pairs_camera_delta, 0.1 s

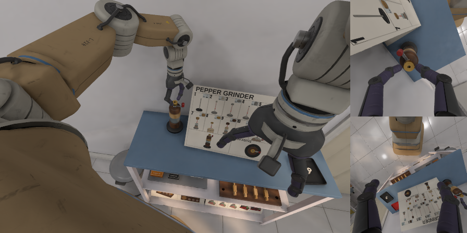R 155 94 324, 0 65 76, -75 -50 43, 126, tips 0 -74 146, 0 74 147. L 0 -73 744, 0 65 76, -65 57 -50, 29, tips 0 23 146, 0 -23 146. Base. Head 41 49. Camera 714, 0 -65 -76

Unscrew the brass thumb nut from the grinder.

R: position x=+0 y=+1 z=+1 rotation rx=+0.0 ry=-0.1 rz=+0.0 | L: position x=+0 y=+1 z=+0 rotation rx=-0.1 ry=+19.6 rz=+22.7 grip=+2 thumb thumb_x=+0 thumb_y=+1 thumb_z=+0 index index_x=+0 index_y=+0 index_z=+0 | base forward=+0 left=+0 turn_left=+0.0
